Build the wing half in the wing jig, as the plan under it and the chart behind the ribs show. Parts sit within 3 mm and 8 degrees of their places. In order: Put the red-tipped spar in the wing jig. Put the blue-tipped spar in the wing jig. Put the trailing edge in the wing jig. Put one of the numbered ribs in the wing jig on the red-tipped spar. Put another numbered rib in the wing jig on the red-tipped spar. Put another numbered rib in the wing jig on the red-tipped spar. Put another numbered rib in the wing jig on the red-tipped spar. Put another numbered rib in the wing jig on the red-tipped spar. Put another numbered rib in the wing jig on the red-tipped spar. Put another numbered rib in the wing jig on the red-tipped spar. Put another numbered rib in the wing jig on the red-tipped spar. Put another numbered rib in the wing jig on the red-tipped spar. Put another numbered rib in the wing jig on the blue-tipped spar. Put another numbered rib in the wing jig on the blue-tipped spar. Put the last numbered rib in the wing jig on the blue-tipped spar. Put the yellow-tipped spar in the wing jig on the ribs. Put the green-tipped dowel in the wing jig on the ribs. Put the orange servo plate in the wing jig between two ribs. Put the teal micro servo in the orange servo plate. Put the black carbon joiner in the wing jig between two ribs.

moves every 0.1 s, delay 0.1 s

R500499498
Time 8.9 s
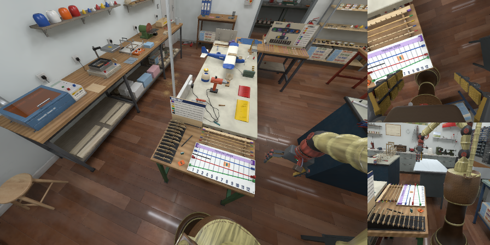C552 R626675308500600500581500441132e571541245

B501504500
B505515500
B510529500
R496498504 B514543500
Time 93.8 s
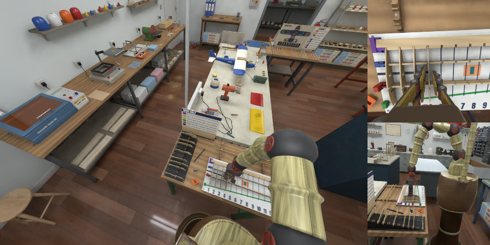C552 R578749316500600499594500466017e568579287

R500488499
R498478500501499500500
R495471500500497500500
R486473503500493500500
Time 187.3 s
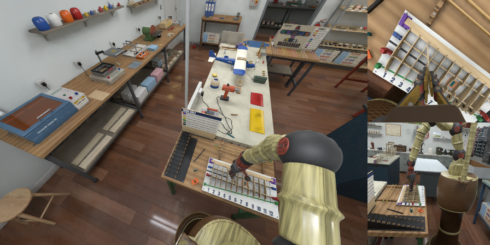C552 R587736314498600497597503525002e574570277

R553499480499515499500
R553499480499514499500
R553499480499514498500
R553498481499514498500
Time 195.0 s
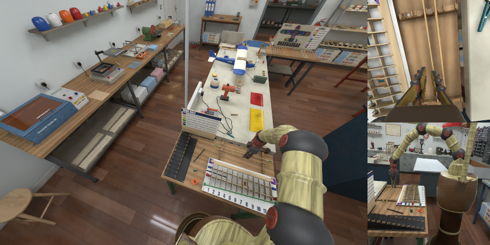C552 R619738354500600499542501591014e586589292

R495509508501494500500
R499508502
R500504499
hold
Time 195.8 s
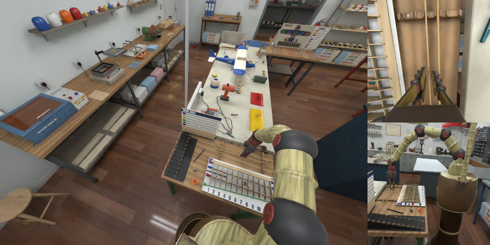C552 R617742357500600500535500594014e585594295

R501500499
R501504498
R501509498
R501513498
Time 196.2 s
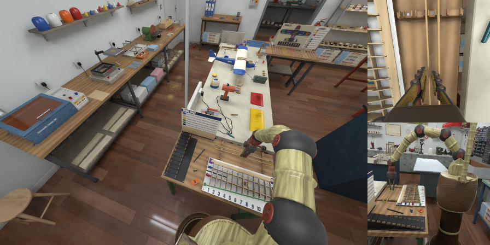C552 R617744357500600499534501594014e586594296

R501512499
R501508498
R501503498
R500500498
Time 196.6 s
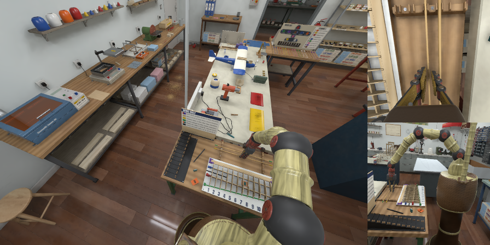C552 R618749357500600499534501594014e586598297

hold
R500498499500500500486
hold
hold
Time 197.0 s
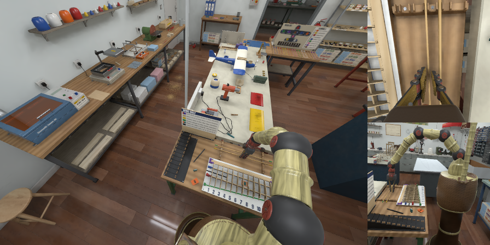C552 R618749357500600499534501594014e587599297

hold
hold
hold
hold
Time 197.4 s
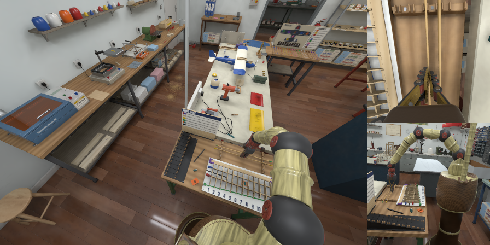C552 R618749358500600499534501594000e587599297

hold
hold
hold
R500496498501500500510
R500492498501500500508
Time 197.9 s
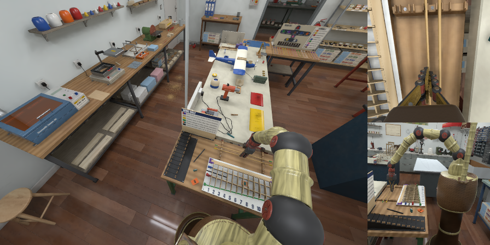C552 R618749358500600499534501594000e587599297

R500489498
R500489499
R500492499
hold
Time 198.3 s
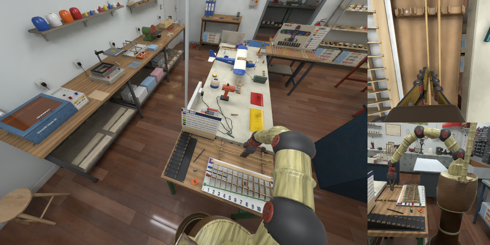C552 R618745357500600500534500594012e586596296

hold
hold
hold
hold
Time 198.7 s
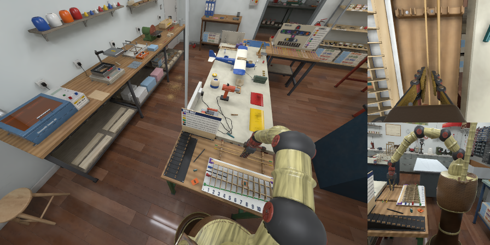C552 R618745357500600500534500594014e586596296

hold
hold
R501498497
hold
hold
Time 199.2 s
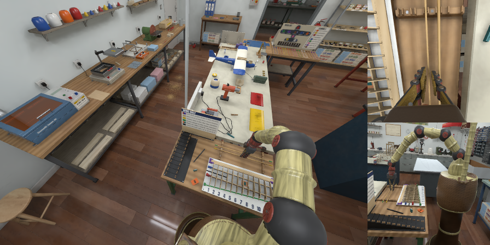C552 R618745357500600500534500594014e586596296

hold
R500501499
R500503499
R499506498
R500508498
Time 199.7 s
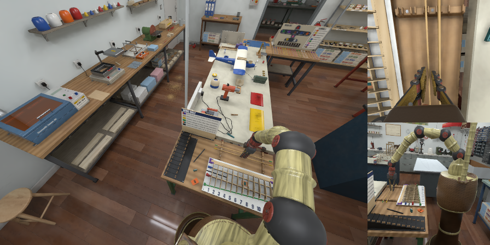C552 R618746357500600500534500594014e586596296

R500507498
R500503499500500500500
hold
hold
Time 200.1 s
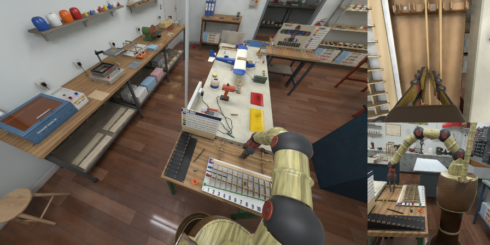C552 R618750357500600500534500594014e587599297

R500498498500500500486
hold
hold
hold
hold
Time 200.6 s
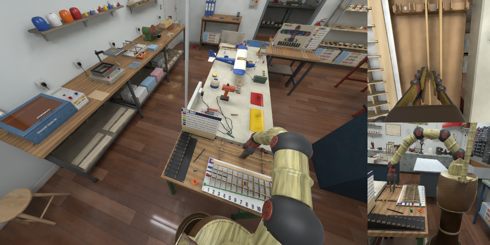C552 R618750357500600500534500594013e587599297

hold
hold
hold
hold
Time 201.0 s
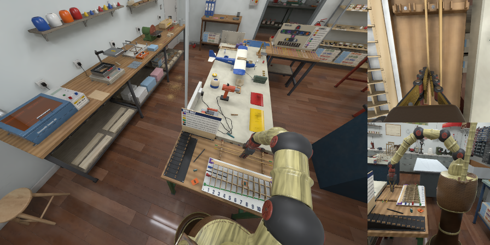C552 R618750357500600500534500594004e587599297

hold
R500493499
R500487499
R500481499
R500479496
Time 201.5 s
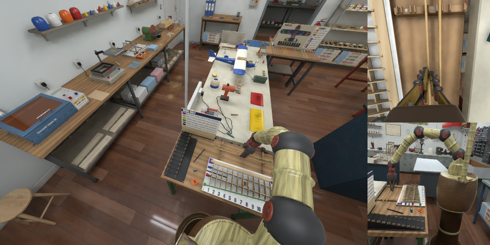C552 R617747357500600500534500594004e586597296

R497477488
R493477478
R488482464
R484491452
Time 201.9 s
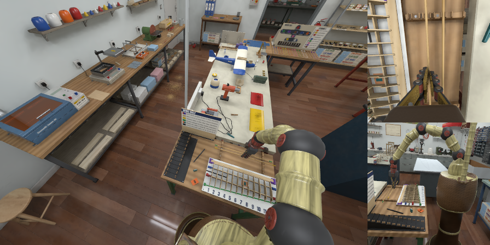C552 R615738351500600500534500594004e584589292

R482497446
R481498445
R481498446
R481499446
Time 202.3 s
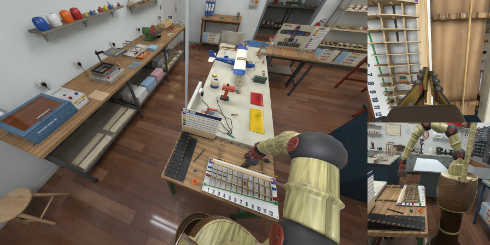C552 R608737330500600500534500594004e582578283

R482499446
R482499447
R484502454
R488506463
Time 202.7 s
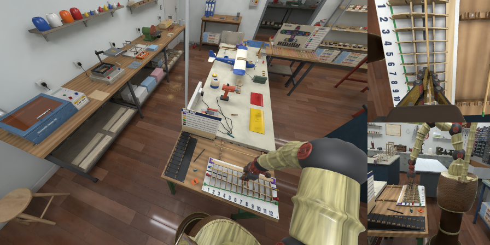C552 R599737307500600500534500594004e580571273

R493507478
R497507490
hold
hold
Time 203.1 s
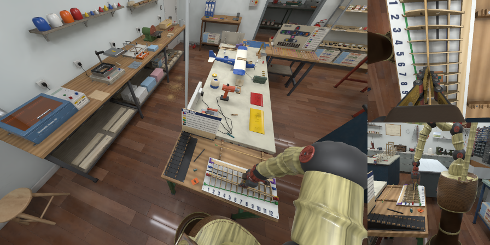C552 R597740301500600500534501594004e580571273

hold
hold
R500500498
R500502499
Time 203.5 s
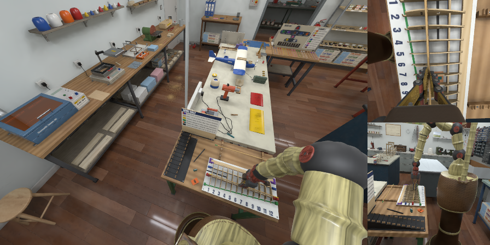C552 R597740301500600500534500594004e580572273

R500504499
R500505499
R500505498
R500503499
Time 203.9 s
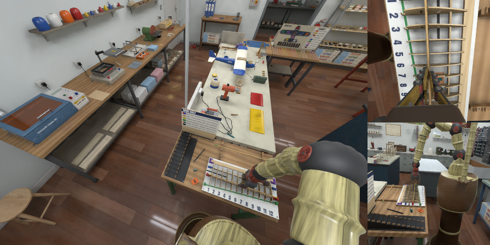C552 R597743301500600499534501594004e581573274

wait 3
R501499498500500500510
R501499498500500500508
hold
R500498499
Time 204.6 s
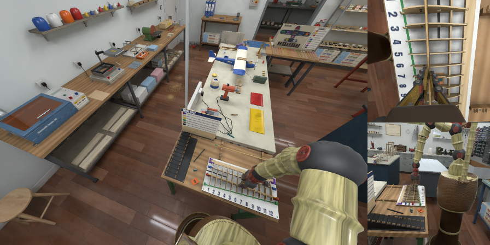C552 R597744301500600499534501594004e581574274

hold
hold
hold
hold
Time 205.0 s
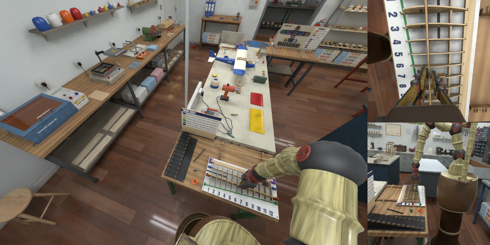C552 R597744301500600499534501594014e581574274

hold
R500498499
R500494499
R501489500500500500503
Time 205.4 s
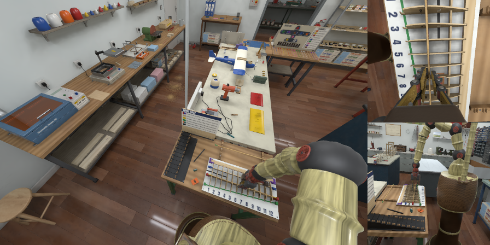C552 R597744301500600499534501594014e581574274

R504484508
R507482517
R511487531
R516494542500500500503
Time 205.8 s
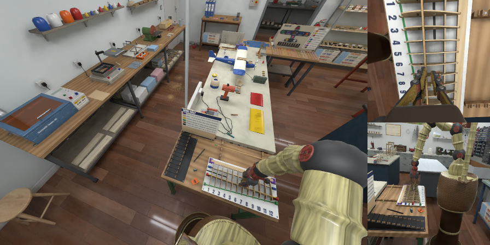C552 R599738305500600499534500594014e580571274

R518498549500500500503
R519499551501500500503
R518499551501500500503
R518498550
